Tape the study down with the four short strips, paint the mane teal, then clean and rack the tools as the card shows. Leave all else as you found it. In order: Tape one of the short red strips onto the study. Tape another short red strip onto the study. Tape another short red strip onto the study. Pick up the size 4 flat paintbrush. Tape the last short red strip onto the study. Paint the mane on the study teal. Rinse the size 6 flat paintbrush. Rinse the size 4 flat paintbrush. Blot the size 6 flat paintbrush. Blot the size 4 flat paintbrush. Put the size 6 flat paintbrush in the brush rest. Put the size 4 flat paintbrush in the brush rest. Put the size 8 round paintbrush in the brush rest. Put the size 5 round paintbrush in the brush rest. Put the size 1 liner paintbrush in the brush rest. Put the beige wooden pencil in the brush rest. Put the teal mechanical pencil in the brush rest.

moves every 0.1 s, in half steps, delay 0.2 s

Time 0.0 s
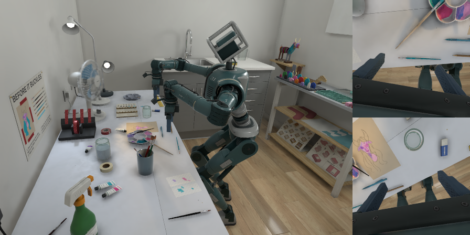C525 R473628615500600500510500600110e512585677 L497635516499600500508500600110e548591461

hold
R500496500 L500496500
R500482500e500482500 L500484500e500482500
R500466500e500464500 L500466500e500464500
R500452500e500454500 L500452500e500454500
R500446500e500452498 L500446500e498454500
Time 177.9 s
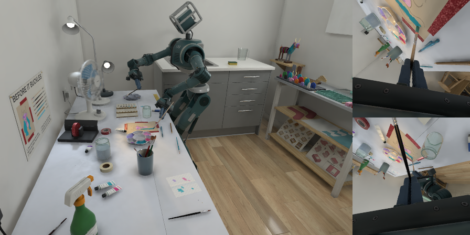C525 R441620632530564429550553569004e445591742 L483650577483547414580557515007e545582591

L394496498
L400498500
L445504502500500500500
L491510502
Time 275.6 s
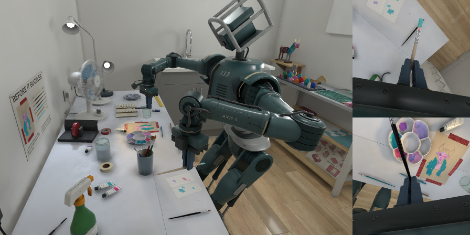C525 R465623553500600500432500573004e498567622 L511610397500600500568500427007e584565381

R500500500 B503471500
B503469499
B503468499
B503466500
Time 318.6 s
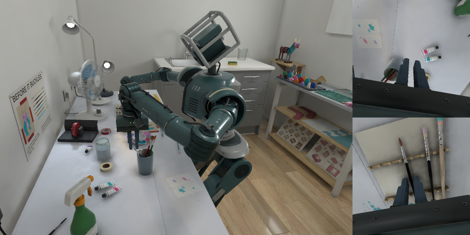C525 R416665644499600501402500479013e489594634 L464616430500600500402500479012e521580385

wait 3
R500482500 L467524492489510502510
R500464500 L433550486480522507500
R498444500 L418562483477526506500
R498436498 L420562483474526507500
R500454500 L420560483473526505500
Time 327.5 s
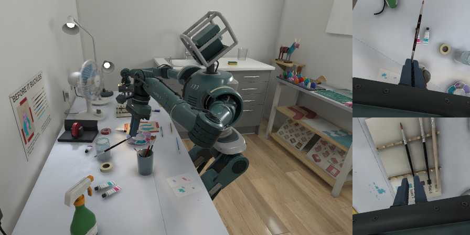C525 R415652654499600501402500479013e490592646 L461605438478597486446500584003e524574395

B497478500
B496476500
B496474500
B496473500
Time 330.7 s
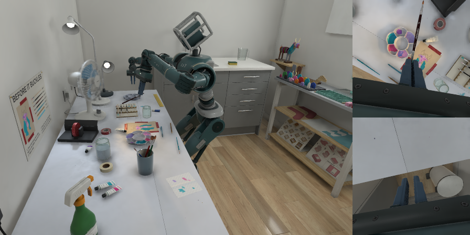C525 R407652775499600501402500479013e482592768 L453605560478596486446500584003e515574517

B494462500
B494462500
B495463500
B495464500
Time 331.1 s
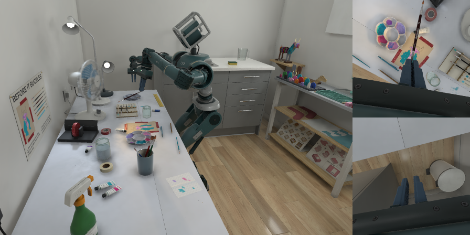C525 R406652792499600501402500479013e481592785 L452605576478596486446500584003e513574534

B495466500
B495467500
B495468500
B495469500
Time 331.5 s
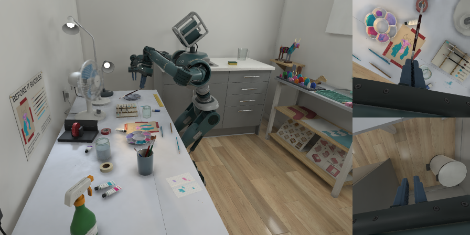C525 R405652807499600501402500479013e479592799 L450605591478596486446500584003e512574548

B495470499
B495471499
B496473500
B496475500
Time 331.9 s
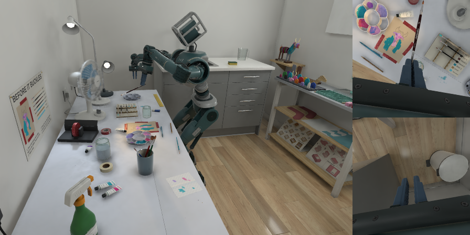C525 R405652821499600501402500479013e479592813 L450605605478596486446500584003e511574561

B497476500
B497477500
B497479500
B497481500
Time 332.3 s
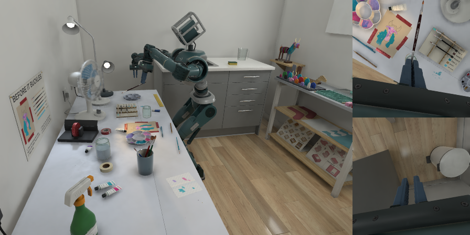C525 R404652831499600501402500479013e478592823 L449605616478596486446500584003e511574572

B497483500
B497485500
B498486500
B498488500
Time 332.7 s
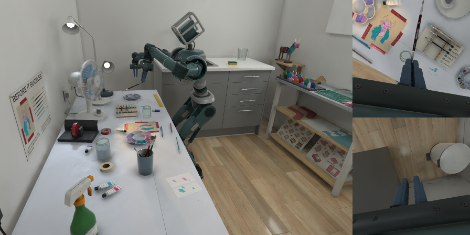C525 R403652838499600501402500479013e478592829 L448605623478596486446500584003e510574578

B499490500
B499492500
B499493500
B499495500
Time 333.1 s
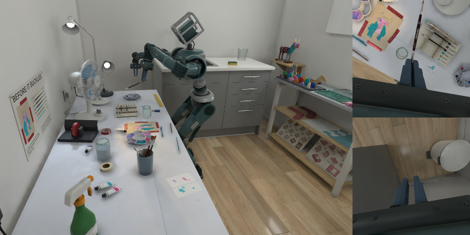C525 R403652844499600501402500479013e477592835 L448605628478596486446500584003e510574584

hold
hold
hold
hold
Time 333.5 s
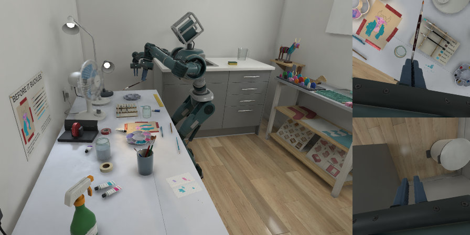C525 R403652846499600501402500479013e477592836 L448605630478596486446500584003e510574585

hold
R500494500e500494500 L500494500e500494500
R500480500e500480500 L500480500e500480500
R500462500e500464500 L500462500e500464500
R500450500e500456500 L500450500e500454500
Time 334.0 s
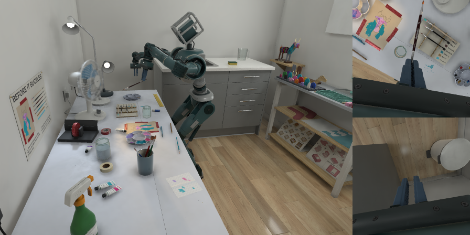C525 R403651846499600501402500479013e477590836 L448604630478597486446500584003e510572585

R500446500e500454500 L500446500e498452502
R500450500e500454500 L500450500e498454502
R500454500e500454500 L500456500e500456500
R500464500e500458500 L500464500e502458500
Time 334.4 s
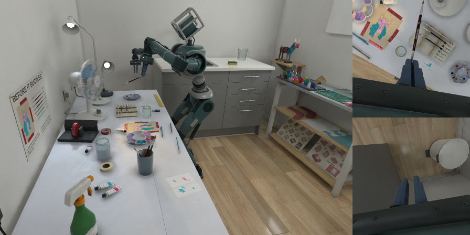C525 R403641846499600501402499479013e477580836 L448594630478596486446500584003e509562585

R500478500e500466500 L500478500e502468498
hold
hold
hold
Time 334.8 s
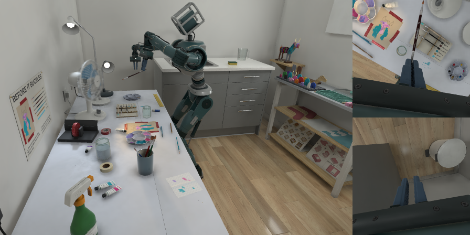C525 R403634846499600501402500479013e477573836 L448587630478597486446500584003e510555585

hold
hold
L477532514496480499500
L454566530494460497500
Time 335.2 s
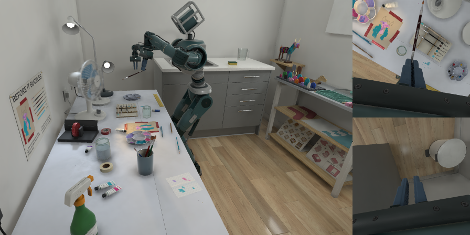C525 R403634846499600501402500479013e477574836 L448588630478596486446500584003e510556585

L444584539492452497500
L445580537490452500500
L447580535489452502500
L445580537489452504500
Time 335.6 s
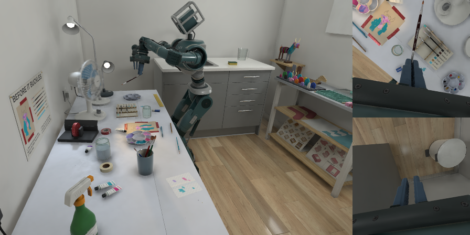C525 R403634846499600501402500479013e477574836 L439601636485596477426505567003e494559594

L445580537487454504500
L445580537487454504500e432532573
L445580537487454506500e437530580
L445580537486454508500
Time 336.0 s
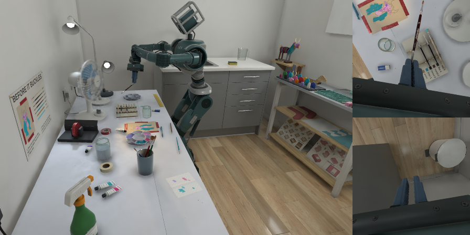C525 R403634846499600501402500479013e477574836 L428618644494593464407508537003e478566608

L446582539486454508500
L447580537484454509500
L449576536484458509500
L451570534484462509500
